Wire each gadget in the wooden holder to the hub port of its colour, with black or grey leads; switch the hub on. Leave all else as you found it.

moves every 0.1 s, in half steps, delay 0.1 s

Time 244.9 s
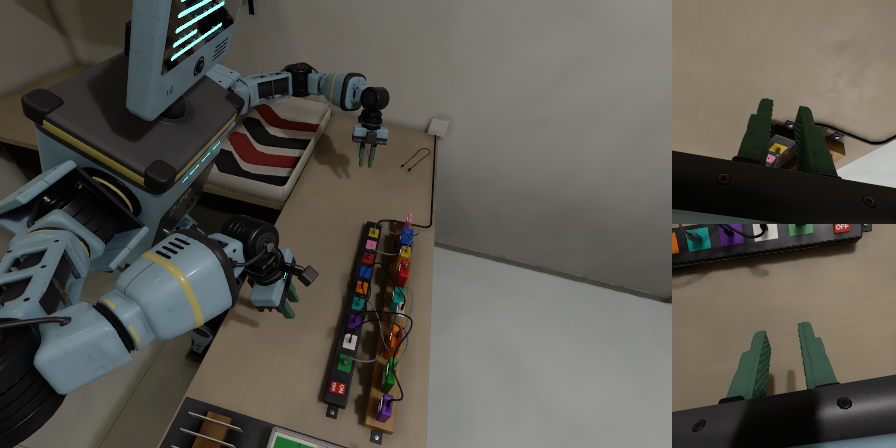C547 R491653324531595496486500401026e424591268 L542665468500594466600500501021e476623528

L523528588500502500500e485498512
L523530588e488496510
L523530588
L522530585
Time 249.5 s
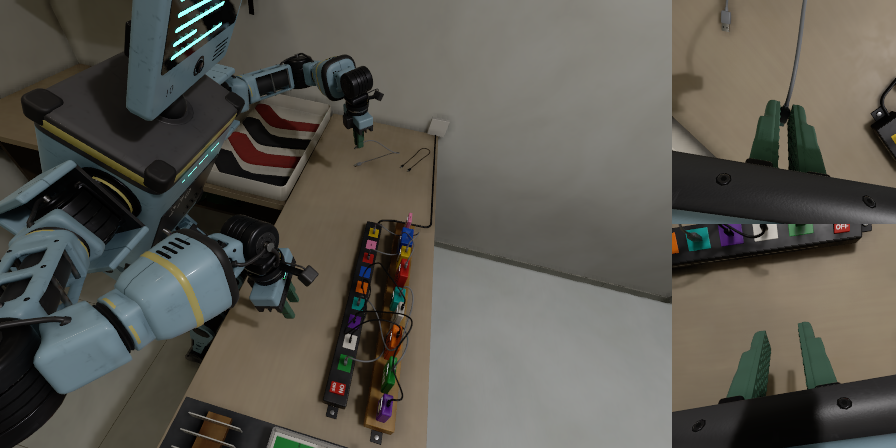C547 R491653324531595496486500401026e424591268 L531644466524597508533500405009e480614524

L463452412503546481500
L463452410501546480500
L464452410501546480500
L467446419497550479500
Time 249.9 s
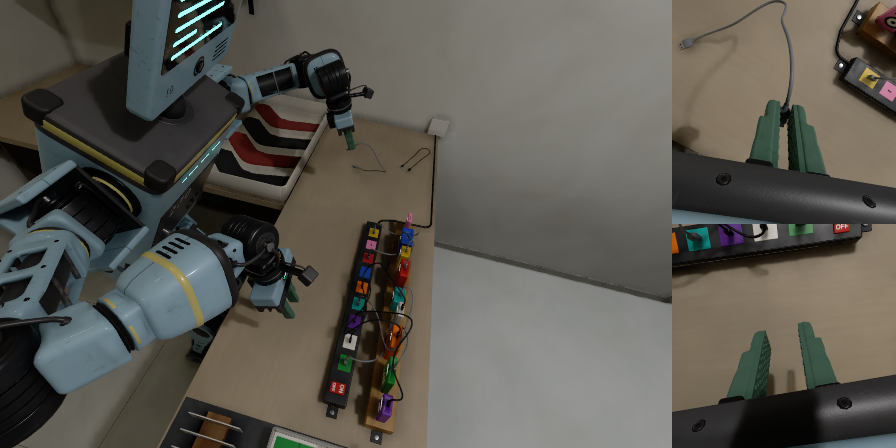C547 R491653324531595496486500401026e424591268 L523634446540591499498500400009e487610517

L474442436496550478500
L484436461492554476500e487480518
L491430482488560476500
L496426496487560478500
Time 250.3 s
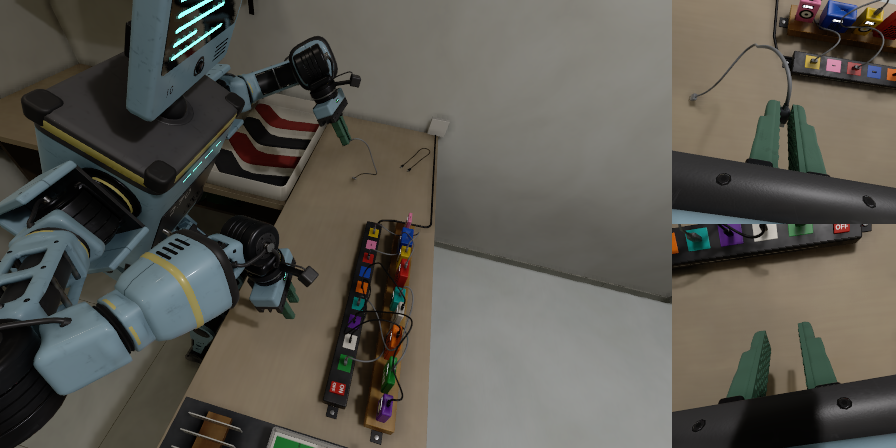C547 R491653323531595496486500401026e424591268 L518620436551582475457500410009e484607519

L496422498486556479500
L497420496488542485500
L499416497490528488500
L498414499496514496500
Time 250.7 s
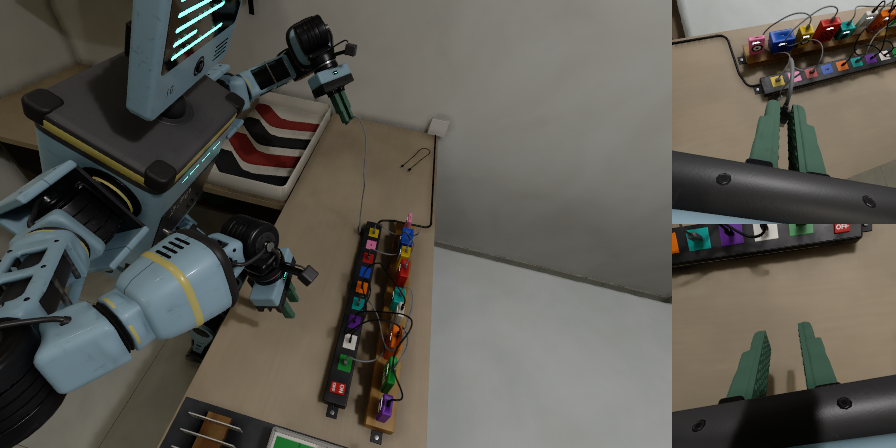C547 R491653324531595496486500401026e424591268 L518602436550572452430500428009e479606524

L500418500498506499500
L501438498e513468479
L501460498
L500482500
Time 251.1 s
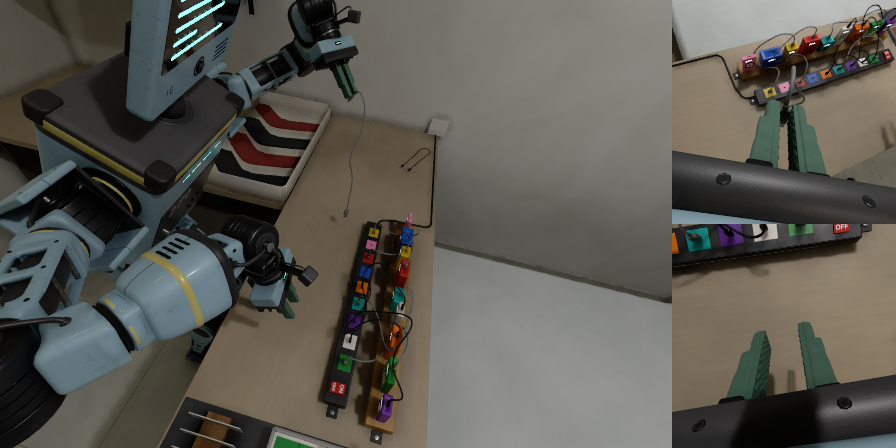C547 R491653323531595496486500401026e424591268 L517588436549572450428500430009e482600520

hold
hold
hold
L500500500
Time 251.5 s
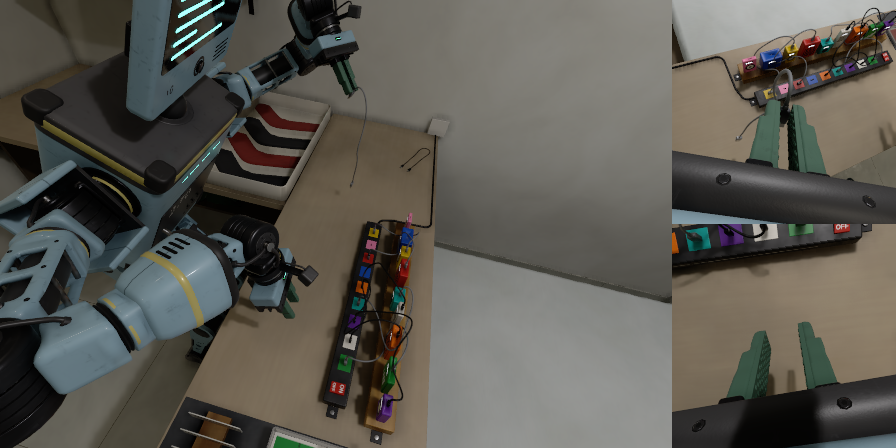C547 R491653324531595496486500401026e424591268 L517587436549572450428500430009e482599520

hold
B496500500
B485500499
B471501497
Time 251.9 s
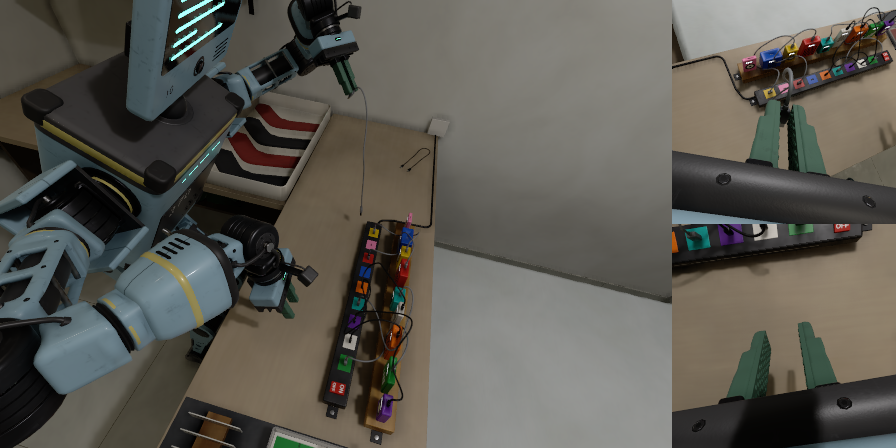C547 R490654324531595496486500401026e422591269 L516588436548572450428499430009e480599520

B464501497
B467501497
B482501499
hold
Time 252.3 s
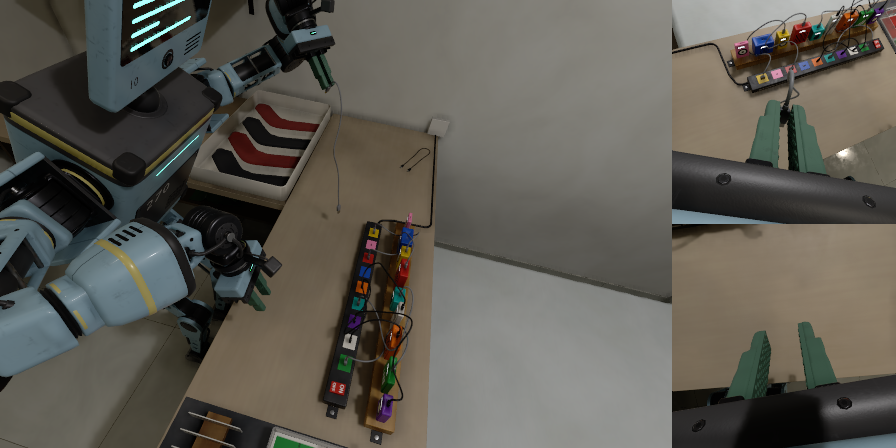C547 R474652327532595495485500401026e408591272 L501587439549571449428500431009e468599523

hold
hold
hold
hold
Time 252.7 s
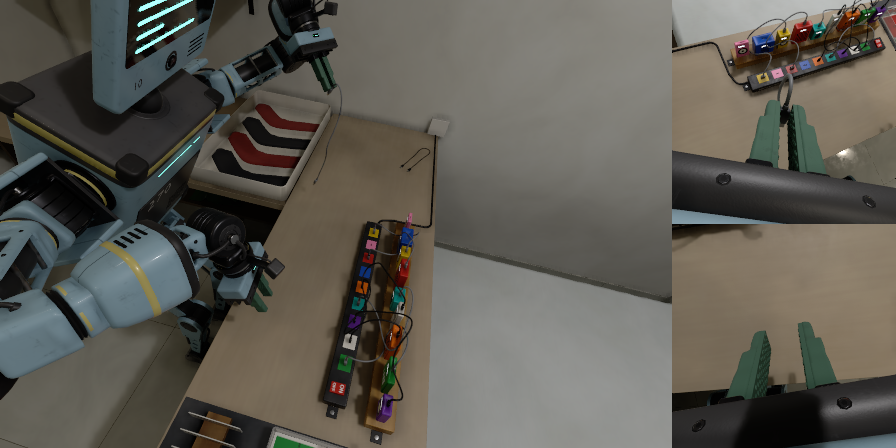C547 R476653327531595496486500401026e409591272 L503587438548572450428500431009e469599523

hold
hold
hold
R502504510500498496511 L499500488
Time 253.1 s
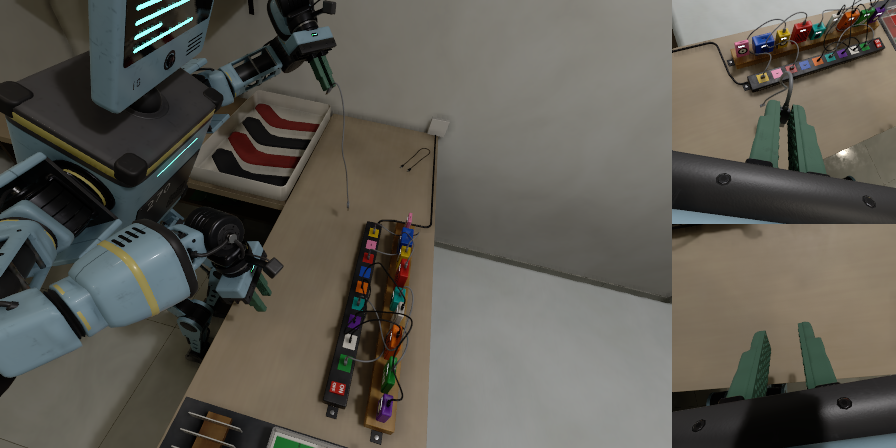C547 R476653327531595496486500401026e409591272 L503587439548572450428500431009e469599523

R504510522500498491500 L499502475
R512518539501496485500 L503506454
R518526554499494479500 L505510437
R518530563498492477500 L505510428
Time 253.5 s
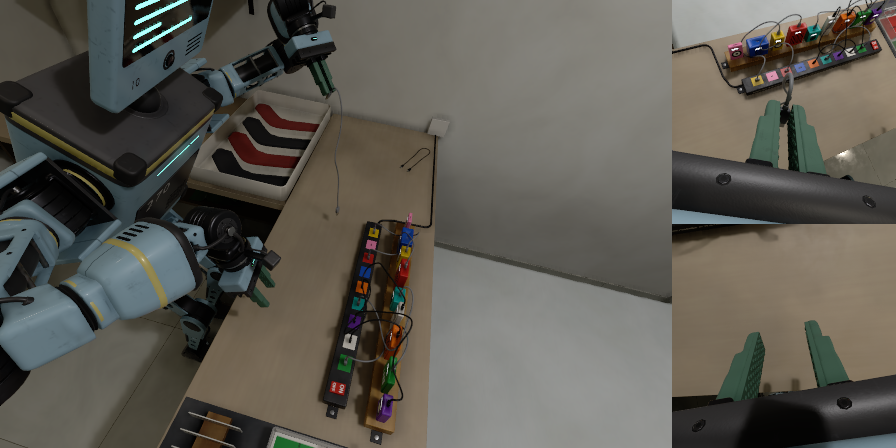C547 R478657335541591496489501401037e414592274 L504589429548572450428500431009e474598516

R518530567499492475500e554506527 L505510424
R518528567500492473500 L503508423500498500500
R516528566500492473500 L503508423e527482442
R518530567500492473500 L504510421e522480444
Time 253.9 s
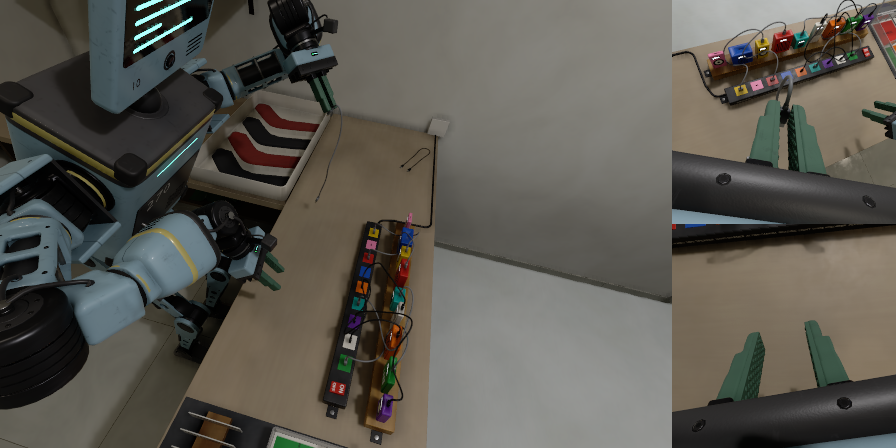C547 R482663350558581499495502400037e427594281 L505591413548572450428500430009e481594503

R518530567500492473500 L505510424499500497500e522488437
R518528567500492473500 L504512426e522494435
R518526567500492473500 L504514430e516492441
R517526564499492475500 L503520445
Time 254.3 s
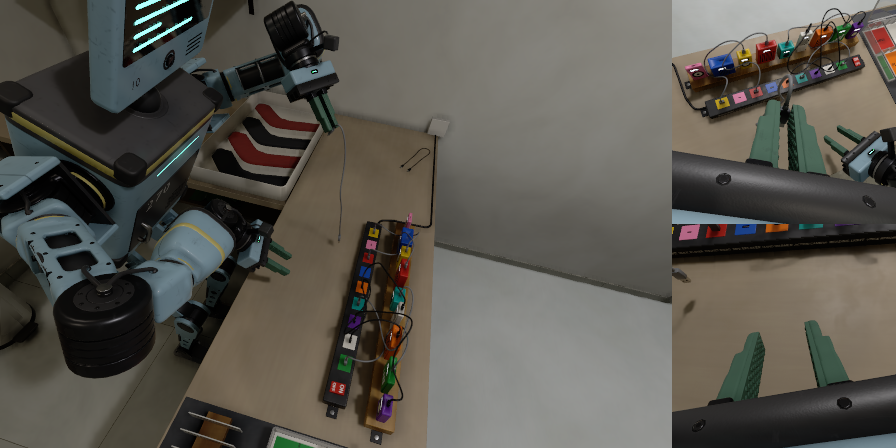C547 R486670365573568503501502400037e441603292 L506593396549572450428500430009e486592490

R517526564499492475500 L501528462
R514526561499492475500 L501536480
R512522557500494478500 L501540494
R510518547500494482500 L500538500
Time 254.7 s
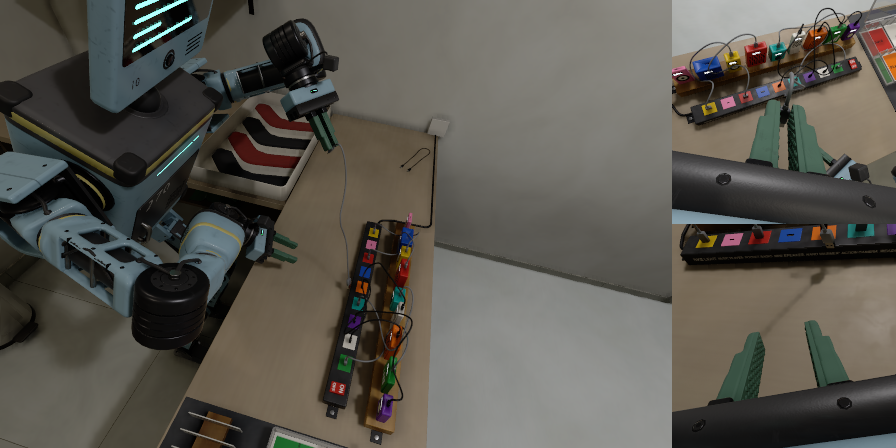C547 R489675378584554506507501400037e451614305 L506601391549572450428500430009e488595486

R510516538499496484500 L499532502500498500500
R508514533500496487500 L500528500
R504512527500496491500 L500524500
R504506518499498493500e511504523 L500516500
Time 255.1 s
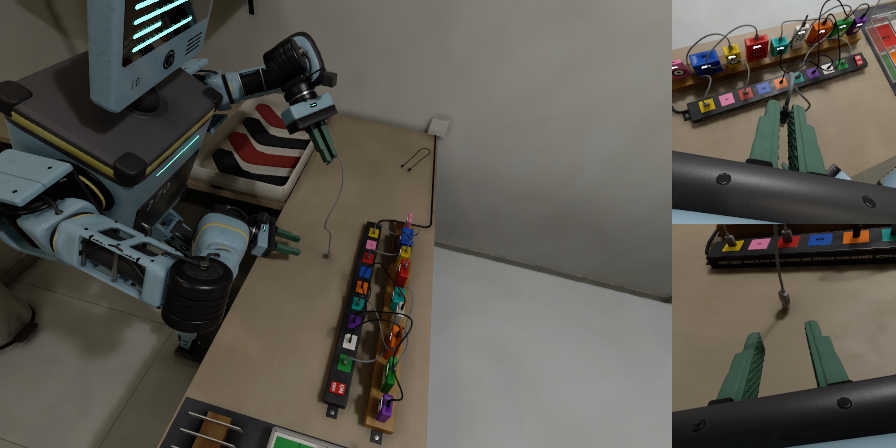C547 R491678385589546509510500400037e454620312 L506607391549572450429500430009e488599488

R503504513500498496500e507502517 L500510500
L499506502
L498502499
hold
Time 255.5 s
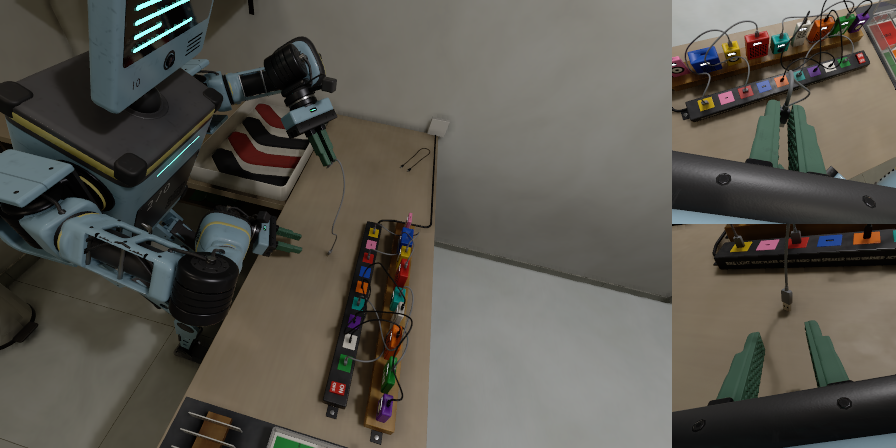C547 R491679387589544510511500401037e455620314 L506609391549572450429500430009e488600488

hold
hold
hold
R511502501498512504500
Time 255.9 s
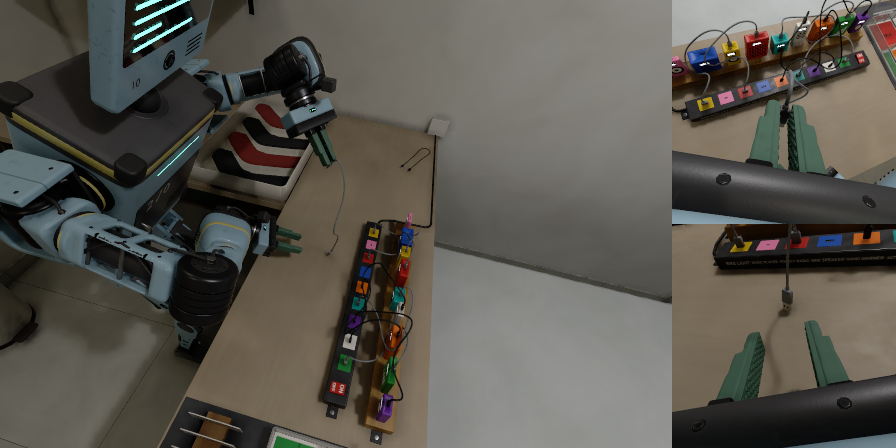C547 R491679387589544510511500401037e455620314 L506608391549572450429500430009e488600488

R523504503498526508500
R535506506501540516500
R543508508503554521500
R546508510504560522500
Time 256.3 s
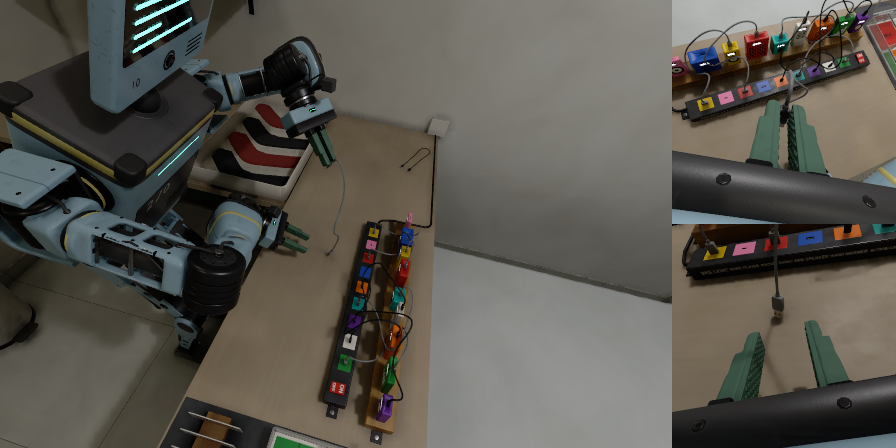C547 R498680388583554484481500402037e458625324 L506608391549572451429500430009e488600488

R544508511506560523500
R541508512507558521500
R538510510509552518500 L500500500
R534512499508536511500
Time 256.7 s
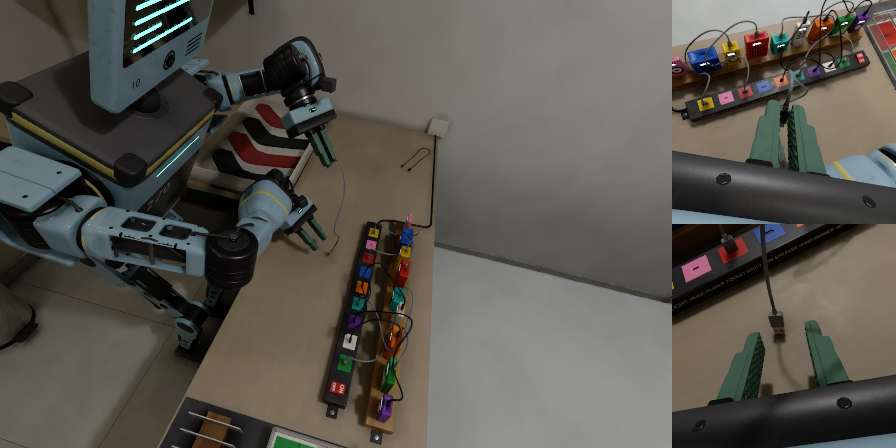C547 R507682391559568456442499419037e460631340 L506608391549572451429500430009e488600488

R530516490504520504500
R526518484502508501500
R521518484 L500500500
R513514487500500500500
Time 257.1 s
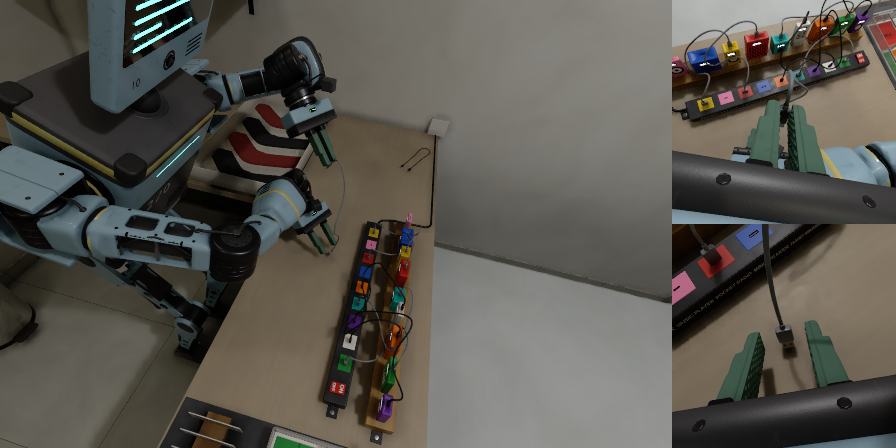C547 R513686388553570452434499425037e460633342 L506608391549572450429500430009e488600488

R508508493
hold
R501500498500500500463
hold
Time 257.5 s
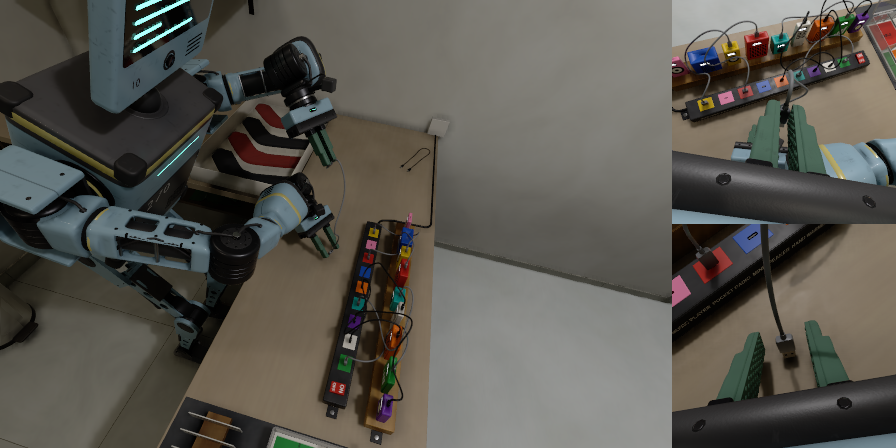C547 R514687387553570452434499425028e460634342 L506608391549572450429500430009e488600488

hold
hold
hold
hold
R500488496499498497500 L504508500498498499500
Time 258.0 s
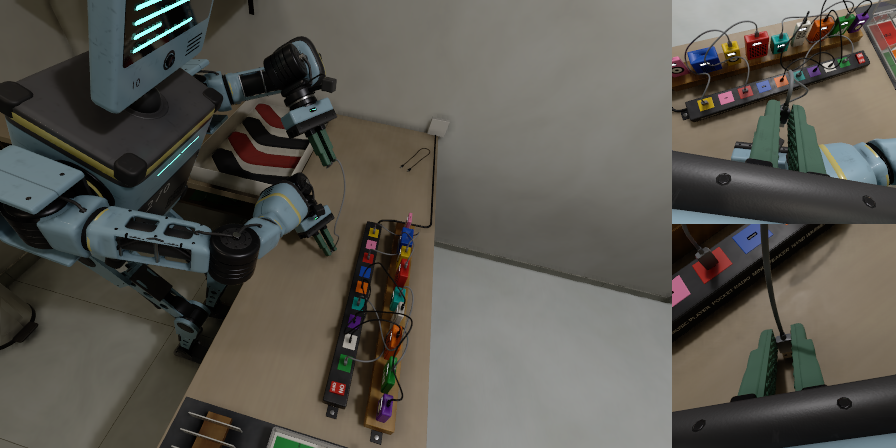C547 R514687387553570452434499425014e460634342 L506608391549572450429500430009e488600488

R501474489499496497500 L513518502497496496500
R502456483498492495500 L523532503497492492500
R504442475496488494500e503456459 L532546503494486490500
R505442464496484491500 L540558505493482487500
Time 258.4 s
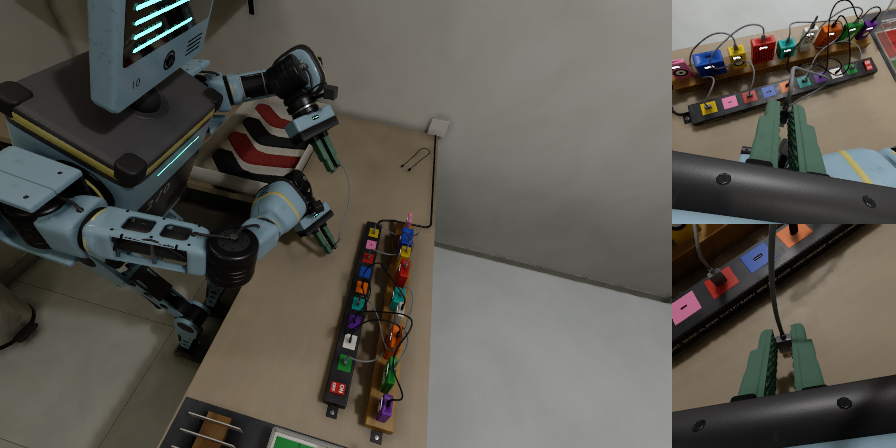C547 R514678383559567455439500421014e460628335 L511615391556568452434501425009e489604489

R504450457494482490500 L545564505492480485500
R504462448493480487500 L552570504491478482500
R505474445494478486500 L557574506489476481500
R505480442492476485500 L557578506489474481500
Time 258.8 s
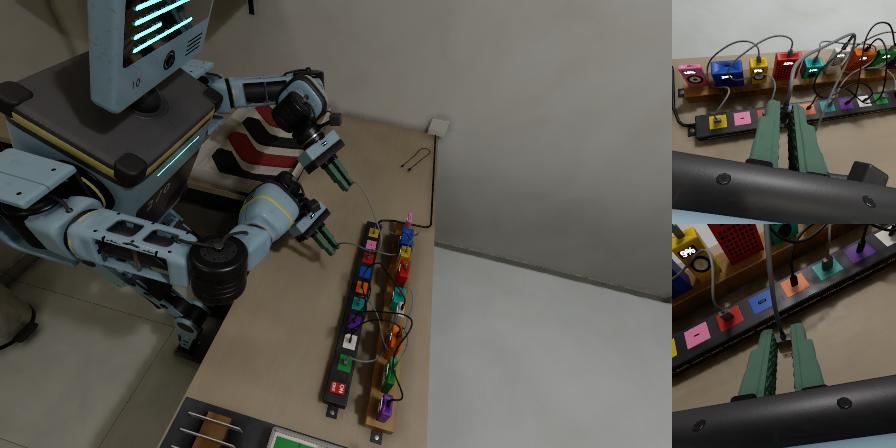C547 R515669372571559462452501412014e458621320 L522630392571557458447503415009e489615490

R504480444492476485500 L556580508489474481500
R503480454493478487500 L555580507489476481500
R505480464495480488500 L552580508489476481500
R504484475496484489500 L547576508491478482500
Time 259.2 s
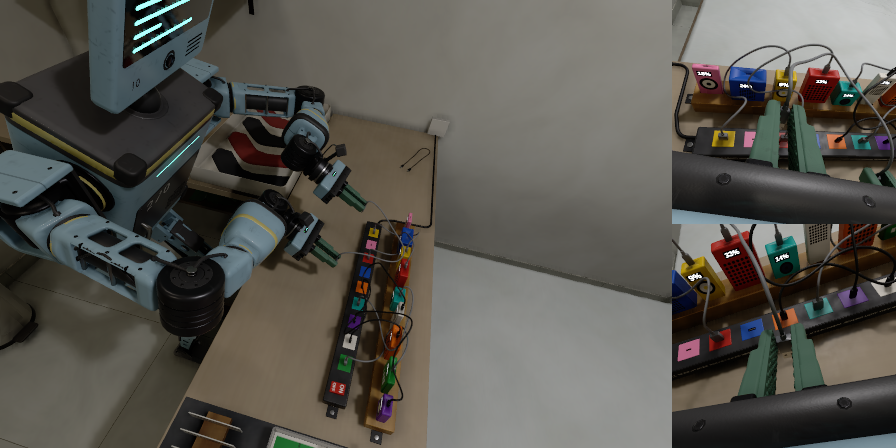C547 R516665362583549472468501405014e452616306 L534648394585543469465502406009e489629488

R503484481496486491500 L541570507492482485500e495546479
R501488489496490494500 L530554504495486488500
R501492494497494496500 L519534503497490492500
R500496496499498497500 L508516502
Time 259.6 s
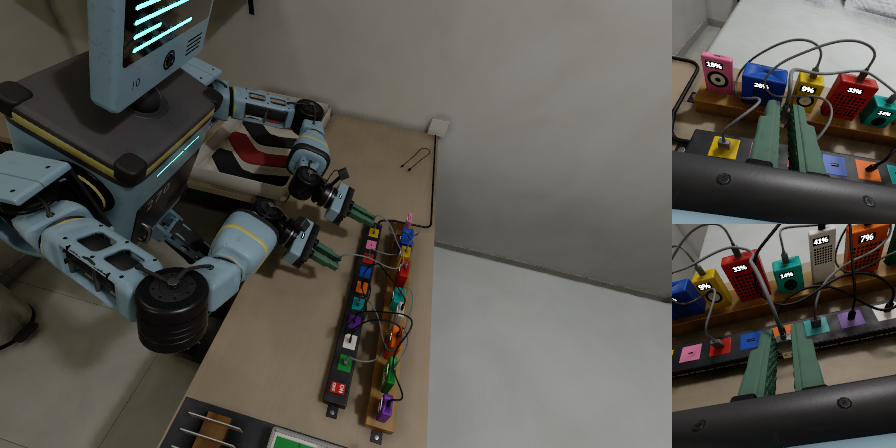C547 R517662359587544478475500403014e449614301 L541660395591535477476500403009e488637484

L504504502
hold
hold
L513500500503500499500
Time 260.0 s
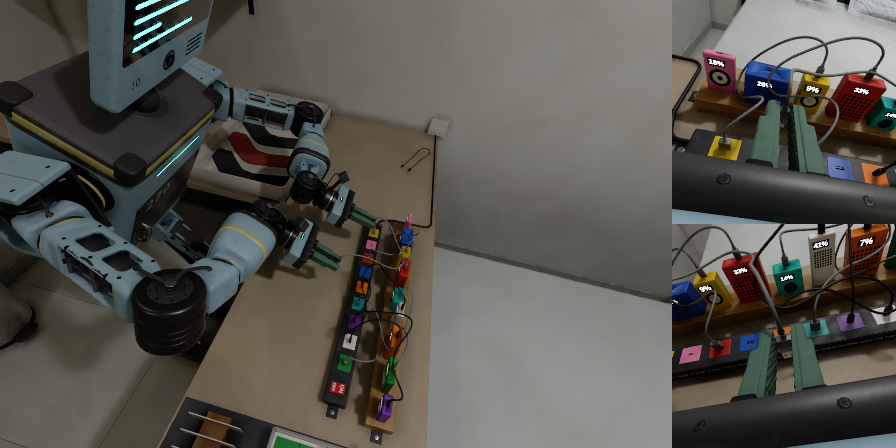C547 R517662359587544478475500403014e448614300 L542661395591534478476500403009e488637484

L531502500506500496500
L553504502512500495500
L569506501517500493500
L576508500517500493500
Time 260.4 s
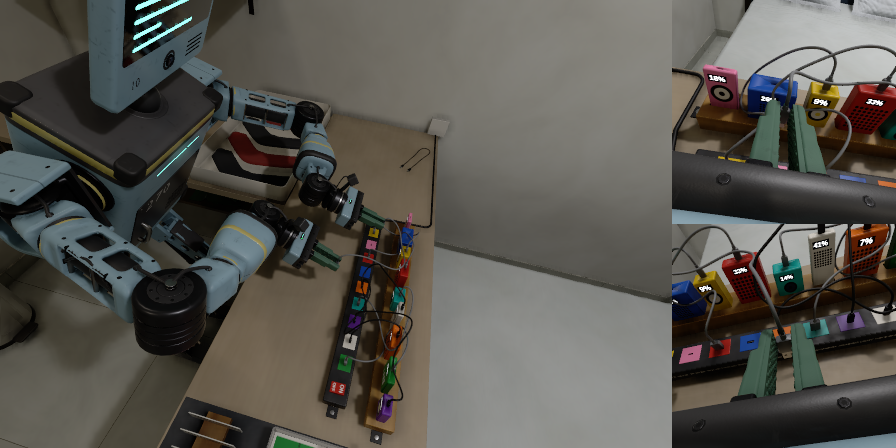C547 R517662359587544478475500403014e449614301 L553662396593533481476510403009e489636481

L572508500516502495500
L556508499512502495500
L539510497506500496500
L521510497
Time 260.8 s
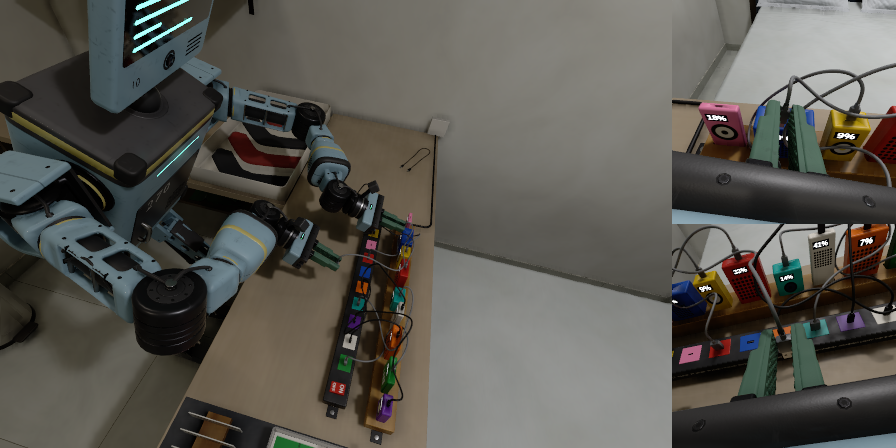C547 R517662359587544478475500403014e449614301 L566664395594531483477519405009e490635476

L513508497
L510508498
L508508497
L505508498
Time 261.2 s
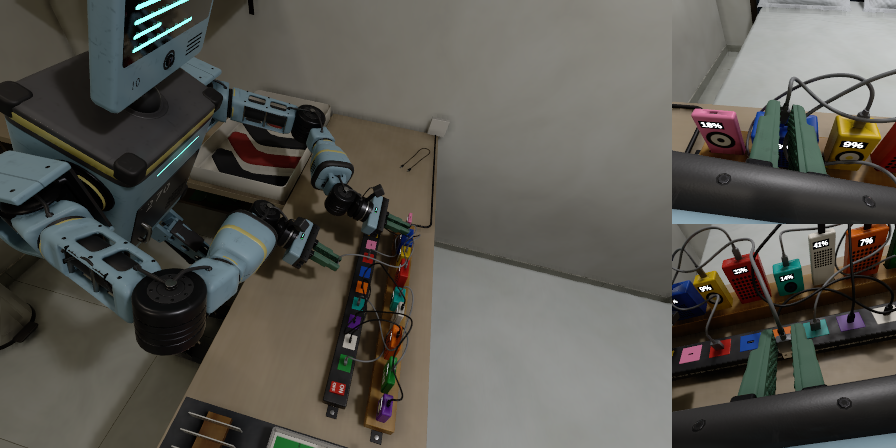C547 R517662359587544478475500403014e449614301 L568665395594531483477519405009e490636475

L505508498
L508508497503500504500
L508508497503500508500
R502502501 L511508496502500510500
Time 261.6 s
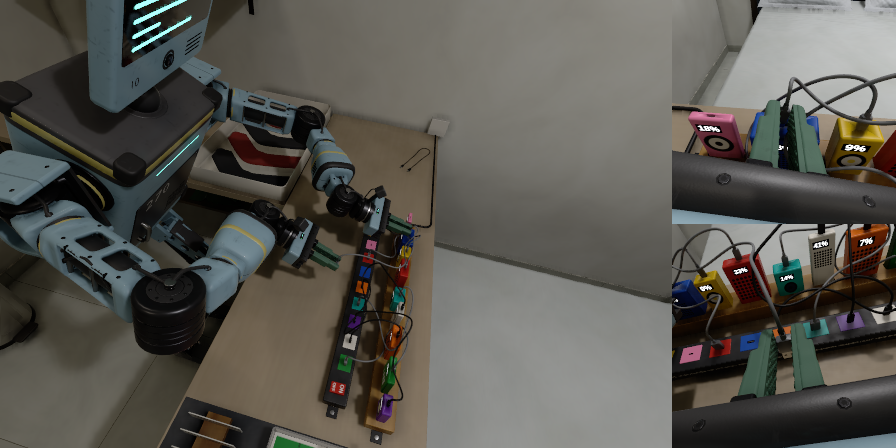C547 R516662359587544478475500403014e448614301 L569665394593532484477520405009e490635474

L511508496502500510500
L510508498501500507500
L507508499
L498508499500502496500
